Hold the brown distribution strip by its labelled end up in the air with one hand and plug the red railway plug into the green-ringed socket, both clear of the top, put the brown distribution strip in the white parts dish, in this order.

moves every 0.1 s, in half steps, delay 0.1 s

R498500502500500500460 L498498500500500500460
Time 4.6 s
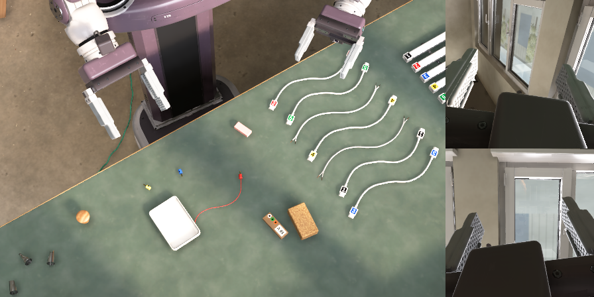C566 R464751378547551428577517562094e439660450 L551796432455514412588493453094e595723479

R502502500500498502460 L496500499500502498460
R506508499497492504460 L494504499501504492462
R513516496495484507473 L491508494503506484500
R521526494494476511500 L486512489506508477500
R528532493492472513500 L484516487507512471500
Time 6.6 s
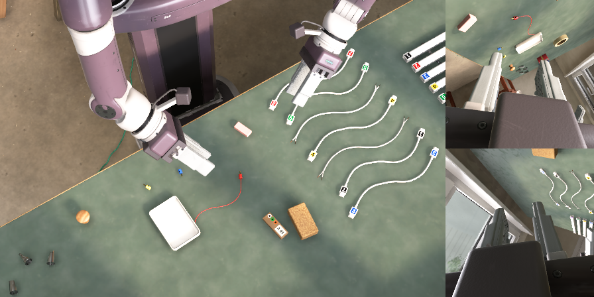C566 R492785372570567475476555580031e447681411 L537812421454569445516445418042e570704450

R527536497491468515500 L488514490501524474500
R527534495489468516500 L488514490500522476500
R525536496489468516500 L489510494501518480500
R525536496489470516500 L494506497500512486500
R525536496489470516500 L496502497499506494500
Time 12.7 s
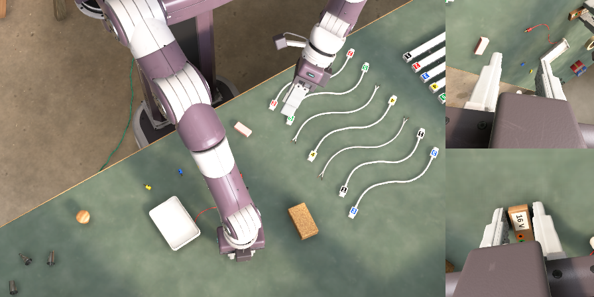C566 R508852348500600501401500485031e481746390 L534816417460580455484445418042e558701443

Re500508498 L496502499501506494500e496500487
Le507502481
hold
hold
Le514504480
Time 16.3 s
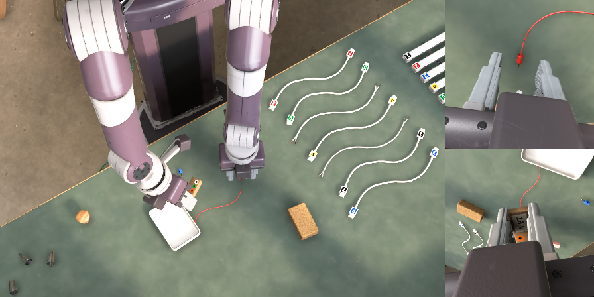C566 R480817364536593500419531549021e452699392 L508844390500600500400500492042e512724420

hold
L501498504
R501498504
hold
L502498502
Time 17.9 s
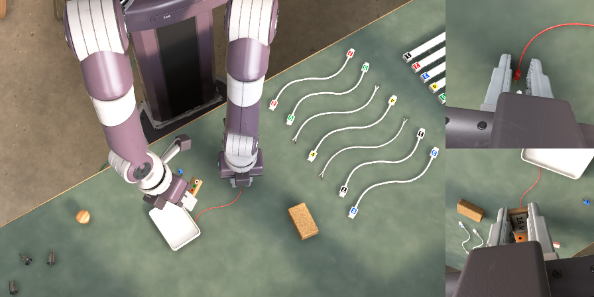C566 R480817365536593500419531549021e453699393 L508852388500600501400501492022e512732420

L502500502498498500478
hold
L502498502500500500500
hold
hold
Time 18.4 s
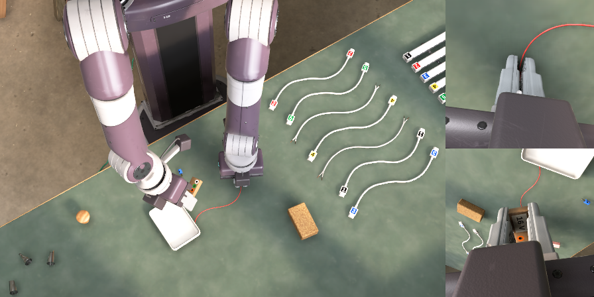C566 R480817365536593500419531549021e453699393 L508852388501600500400501492007e512733420

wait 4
L500490502
L499478504
L500460502498500502500
L498444500496502501500
L494440499489506502500
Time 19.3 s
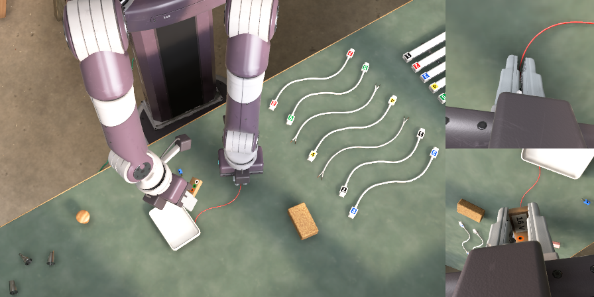C566 R480817365536593500419531549021e453699393 L508847388500600499400500491007e512728420

L489446496481512503500
L483452491475514502500
L480456488471516503500
L480460488467516504500
L481460491467516502500
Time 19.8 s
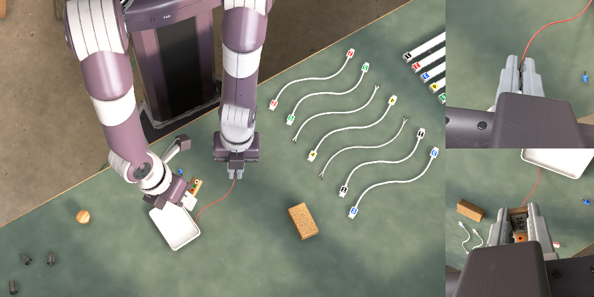C566 R480817365536593500419531549021e453699392 L504833386497598480400497503007e510712423

L481458491465516500500
L481460491465516500500
L482460489465514500500
L481460491468514498500
L481460491466514498500
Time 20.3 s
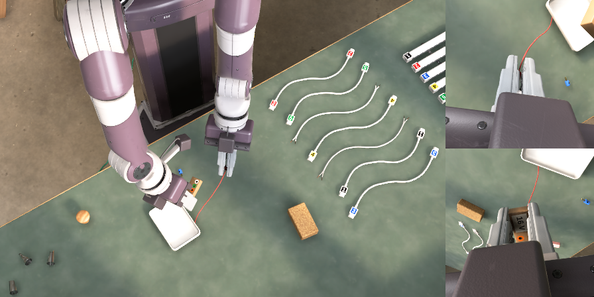C566 R480817365536593500419531549021e453699392 L499822382491587451402500518007e507705426

L483460491464512498500
L483460491464512498500
L483458491464512498500
L483458491464512498500
L483460493464510498500
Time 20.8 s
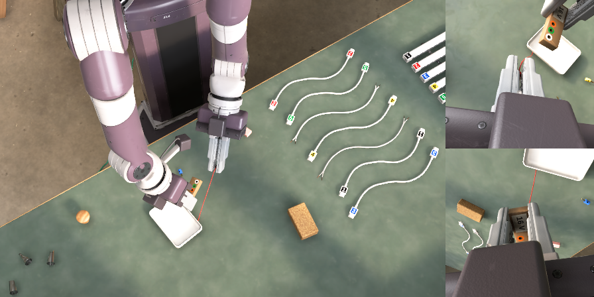C566 R480817365536593500419531549021e453699392 L494811379486567427405511528007e504704428

R505492505 L483460493464510498500
R512484510 L483460493464510496500
R522472514 L483462495464508498500
R529462517 L485462495462506497500
R527464517 L487462496462506497500
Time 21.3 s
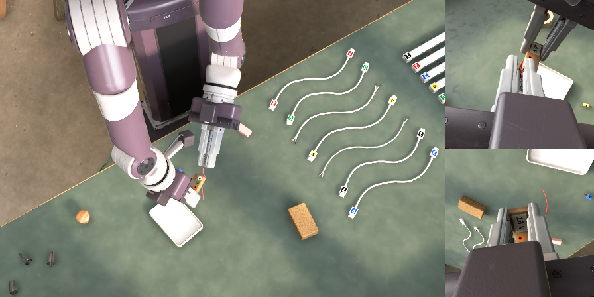C566 R482813366536593499419531549021e454696394 L489800377480540411408524531007e500708428

R520474512 L485460495462506497500
R511486506 L487470496468504498500
R503494505 L491484494474502499500
L497496495482502499500
L502506498
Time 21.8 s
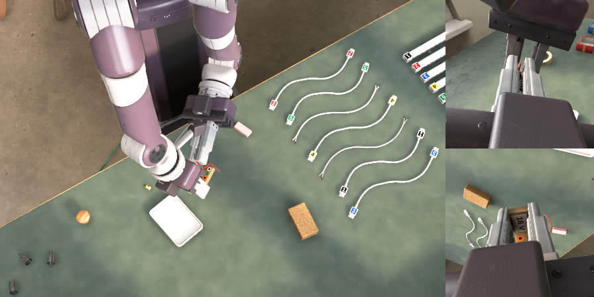C566 R486808368536593500419531549021e457691397 L486792375477512403410535526007e497717427

L504506501498500502500
hold
hold
hold
hold
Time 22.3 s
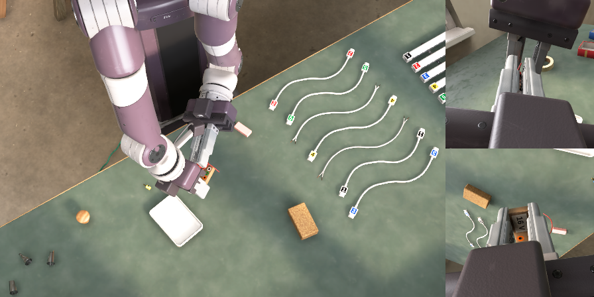C566 R486808368536593500419531549021e457691398 L486793374477508403410536525007e497720426

hold
hold
hold
hold
hold
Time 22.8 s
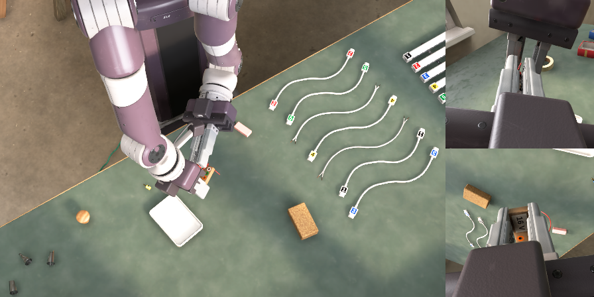C566 R486808368536593500419531549021e457691398 L486793374477508403410536525007e497720426

hold
hold
hold
hold
hold
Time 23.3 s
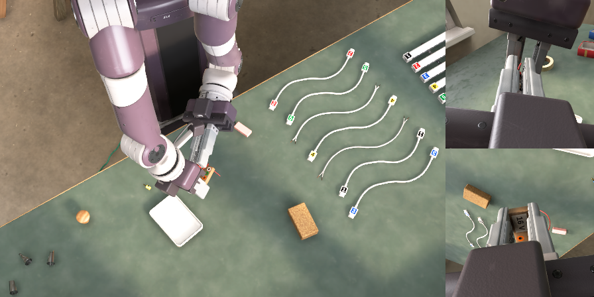C566 R486808368536593500419531549021e457691398 L486793374477508403410536525007e497720426

hold
L497500506
L492502509
L484504511
L480506513
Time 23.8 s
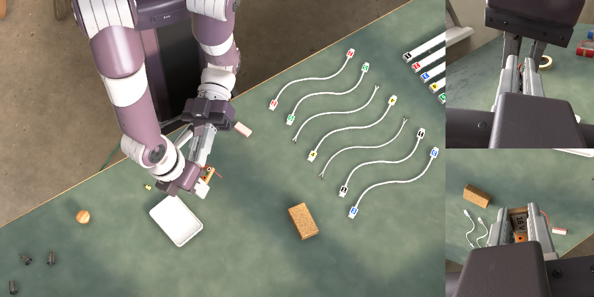C566 R486808368536593500419531549021e457691398 L484793375477508403410536525007e496721426

L484506511
L490504508
L495500505
L499498504
hold
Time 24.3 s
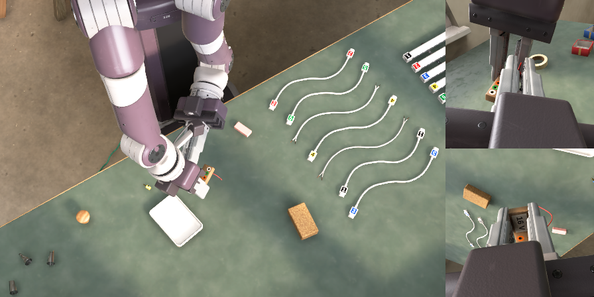C566 R486808368536593500419531549021e457691398 L481795377477508403410536525007e491722428

hold
hold
hold
hold
hold
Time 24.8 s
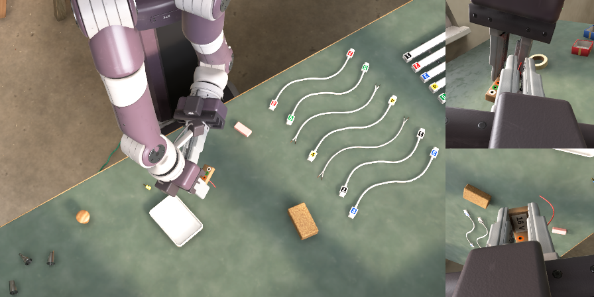C566 R486808368536593500419531549021e457691397 L481795377477508403410536525007e491722428

hold
hold
hold
hold
hold
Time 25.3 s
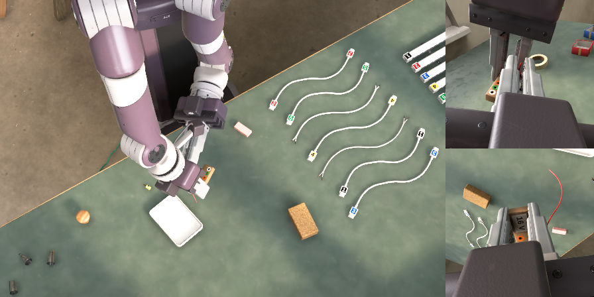C566 R486808368536593500419531549021e457691397 L481795377477508403410536525007e491722428

hold
hold
hold
hold
hold
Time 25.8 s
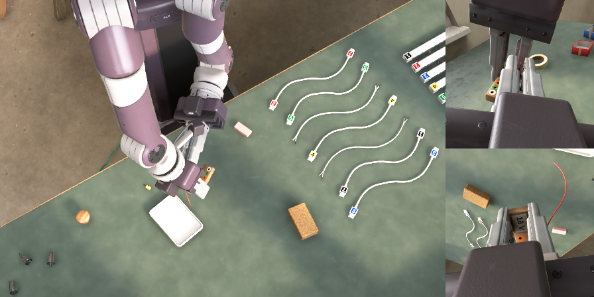C566 R486808368536593500419531549021e457691397 L481795377477508403410536525007e491722428

hold
hold
hold
hold
hold
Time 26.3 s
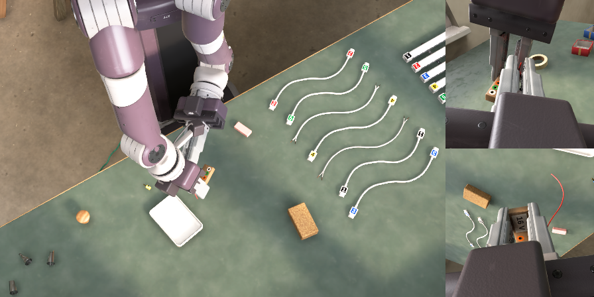C566 R486808368536593500419531549021e457691397 L481795377477508403410536525007e491722428

hold
hold
hold
hold
hold
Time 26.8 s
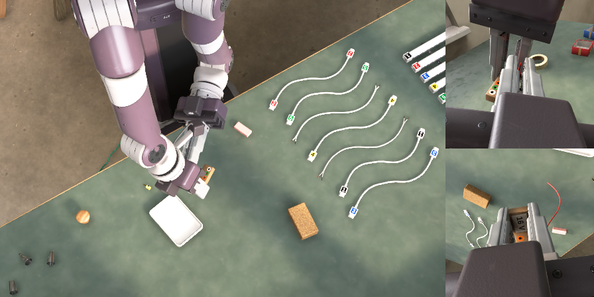C566 R486808368536593500419531549021e457691397 L481795377477508403410536525007e491722428

hold
hold
hold
hold
hold
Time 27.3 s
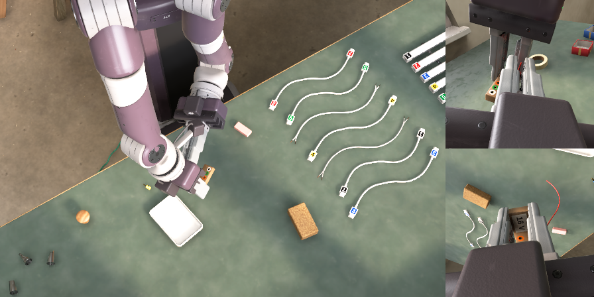C566 R486808368536593500419531549021e457691397 L481795377477508403410536525007e491722428

hold
hold
hold
hold
hold
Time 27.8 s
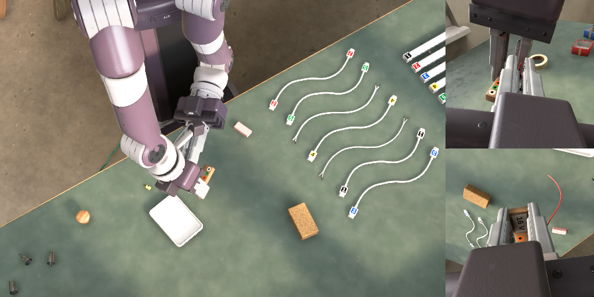C566 R486808368536593500419531549021e457691397 L481795377477508403410536525007e491722428

hold
hold
hold
hold
L504498501
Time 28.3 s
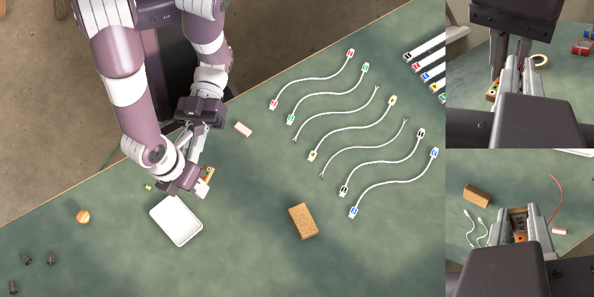C566 R486808368536593500419531549021e457691397 L481795377477508403410536525007e491722428

L508498499498500500500
L513498496
L517500495498502502500
L519500493
L520500491498500502500
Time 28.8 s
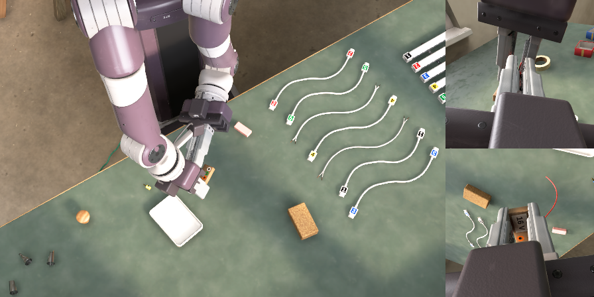C566 R486808368536593500419531549021e457691398 L484795375476507403410536525007e495723426

L516502493
L513502496
L508502499
hold
L504500503
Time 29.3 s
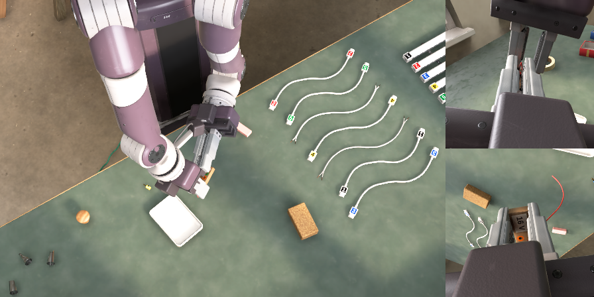C566 R486808368536593500419531549021e457691398 L487796373476506403410536524007e499725425

hold
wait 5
L502498502500500498500
L502500502
L502502502
L504504503
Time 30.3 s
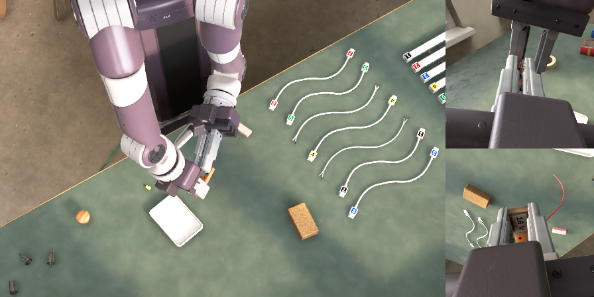C566 R486808368536593500419531549021e457691398 L488796373476506403410536524007e499725424

L506508503
L506510503
L506510503
L506510503
L506510503
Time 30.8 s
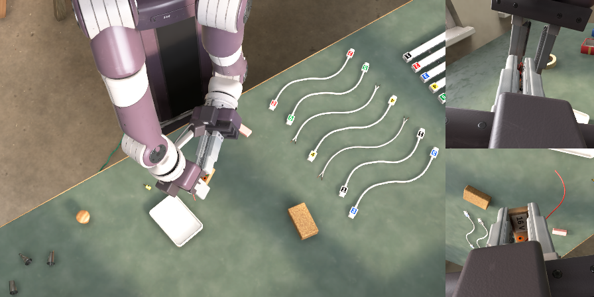C566 R486808368535594499419531549021e457692397 L488798373476506403410536524007e500727424

L506510503
L504506503
L502500502
L501496504
L499494504
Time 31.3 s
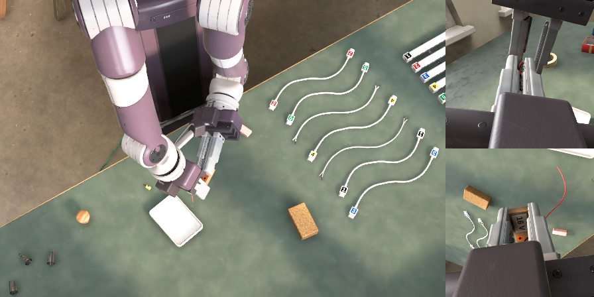C566 R486808368535594499419531549021e457692398 L489799373476506403410536524007e500728424

L500494502
L500494502
L500494502500500500500
hold
hold
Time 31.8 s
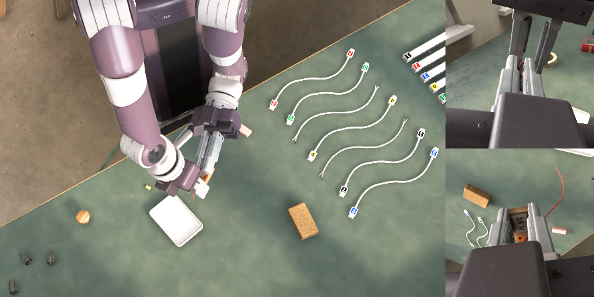C566 R486808368536593500419531549021e456691398 L488798373476507403410536524007e500727424

hold
L500496502500500500510
L500496502500500500508
L501500504
L501500504
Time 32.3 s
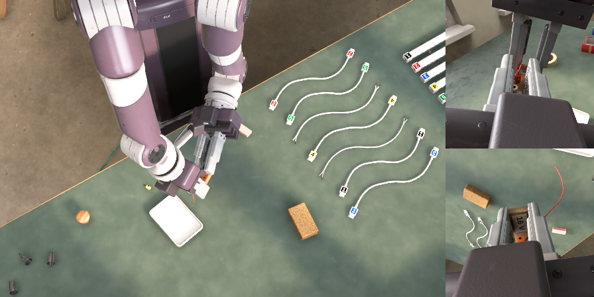C566 R486808368536593500419531549021e457691397 L488798373477507403410536524015e500726424

L503498509
L504496515
L505492527500500500515
L511488544
R500500502500498500500 L514482559
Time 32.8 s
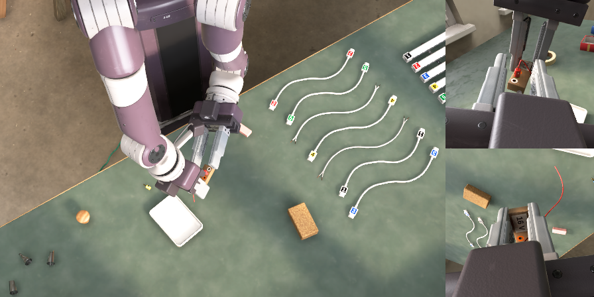C566 R486808368536593500419531549021e457691398 L489797377477508403410536525030e500726424

R498506502498494502500e498504498 L517474568e494498499
R494516501497486506500 L515474564
R488528498494478511500 L512480547
R484536497494472513500 L510488526
R485536495494470513500e506516487 L504494511e505502507
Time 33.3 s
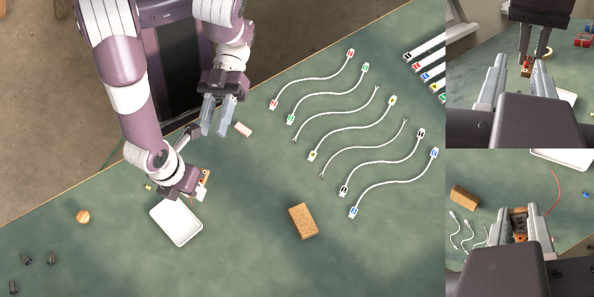C566 R484813368531595502411528537021e457695395 L493792392476508403410536525030e498724425

R483538495494470513500e511528484 L501498504
R482538497493470515500e511532484
R482538497493470515500e513532484
R482538497494470513500e513532484
R483538495494470513500e513530484 Le504500499
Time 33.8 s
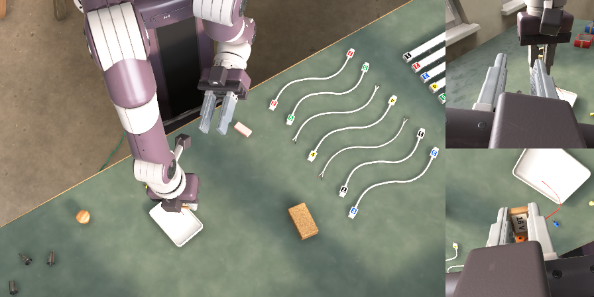C566 R479824366517598504402517508021e460703391 L493792392477507403410536525030e498724426

R483538495491470515500
R484538497491470515500
R484538497494470513500
R487538496494474511500
R488542498494480509500
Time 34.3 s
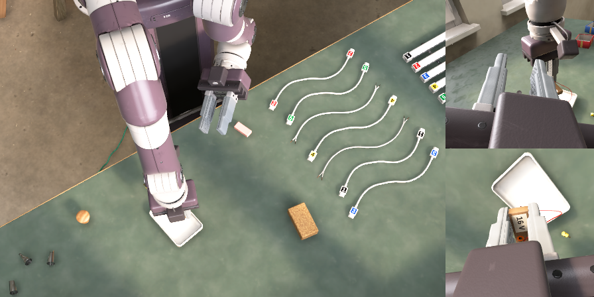C566 R474835364505600501402505479021e463712387 L493792392477507403410536525030e498724426

R494538501497488506500
R498526502
R500514502
hold
hold
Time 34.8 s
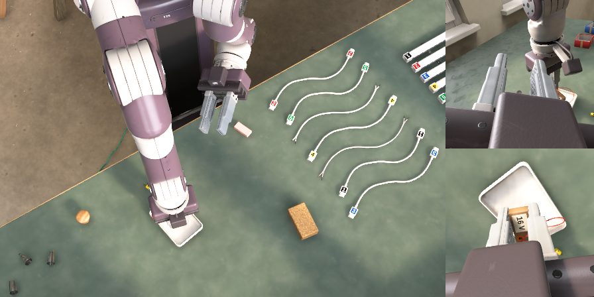C566 R473843363501600500404501472021e464720385 L493792392477507403410536525030e498724426

hold
R502498502500496502500
R502500500498488502500
R504502499498480500500
R505504497500474500500
R505504497500470500500
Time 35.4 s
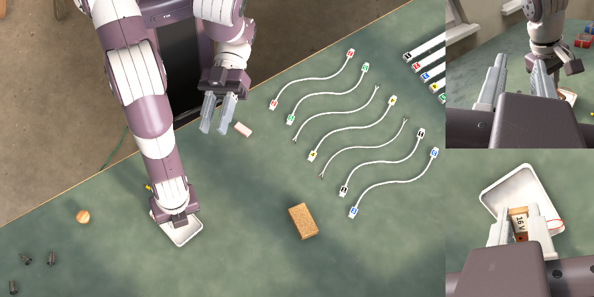C566 R473844363501600499407501463021e465721385 L493792392476507403410536525030e498724426

R507504497498468500500
R507504497498468500500
R505504497500468502500
R505504497500468502500
R504506499498472500500
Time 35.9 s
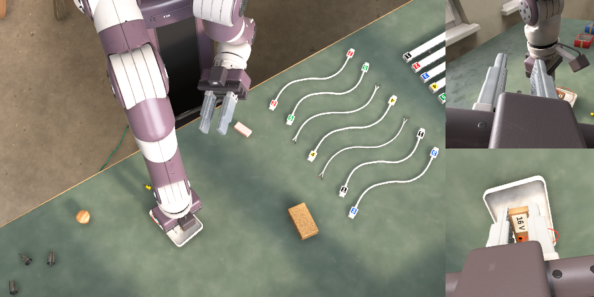C566 R475846361501600500422500437021e465723385 L493792392477507403410536525030e498724426

R504510501498480500500
R502512500500488500500
R502510500
R500508502
hold
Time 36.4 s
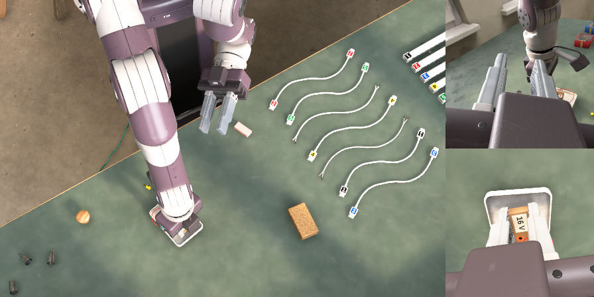C566 R475849361501600500433500425021e466726385 L493792392477507403410536525030e498724426

hold
hold
R502498502
R502500502
R501504504
R501506504
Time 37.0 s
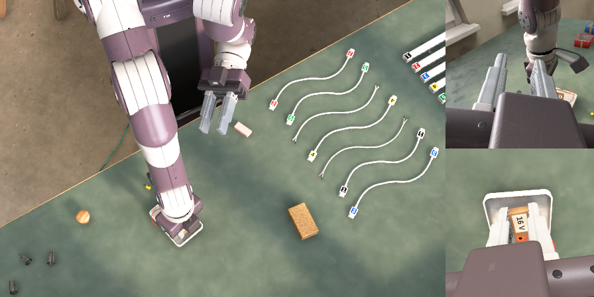C566 R475850361501600499433500426021e466727385 L493792392476507403410536525030e498724426

R502504502
R500502502498500500510
hold
hold
hold
